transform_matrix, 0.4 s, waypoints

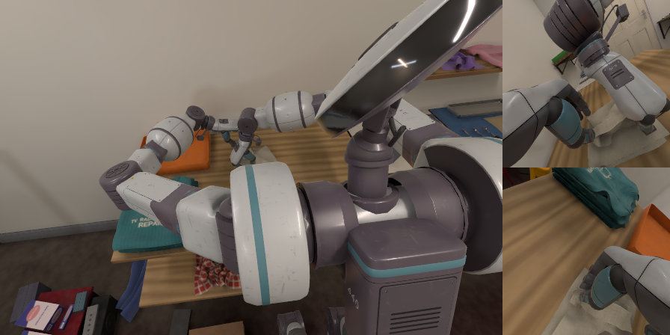R 657 181 817, 5 -41 -91, -10 91 -41, 0, tips 21 44 153, 29 63 154, 8 63 156. L 772 206 884, 4 -38 -92, -9 92 -38, 31, tips 21 -32 153, 30 -83 155, 6 -83 155. Base. Camera -178 213 1660, 71 -3 -71, -11 -99 -6
right matrix: -0.994 -0.097 0.052 0.657 -0.110 0.905 -0.411 0.181 -0.007 -0.414 -0.910 0.817; gripper: 0.000; thumb: 0.021 0.044 0.153; index: 0.029 0.063 0.154; middle: 0.008 0.063 0.156
left matrix: -0.995 -0.094 0.043 0.772 -0.104 0.919 -0.380 0.206 -0.003 -0.383 -0.924 0.884; gripper: 0.031; thumb: 0.021 -0.032 0.153; index: 0.030 -0.083 0.155; middle: 0.006 -0.083 0.155
base: 0.000 0.000 0.000

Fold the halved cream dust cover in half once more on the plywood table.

right matrix: -0.994 -0.098 0.054 0.657 -0.112 0.905 -0.411 0.180 -0.008 -0.414 -0.910 0.817; gripper: 0.034; thumb: 0.021 0.029 0.153; index: 0.030 0.087 0.154; middle: 0.006 0.084 0.154
left thumb: 0.022 -0.032 0.153; index: 0.030 -0.082 0.154
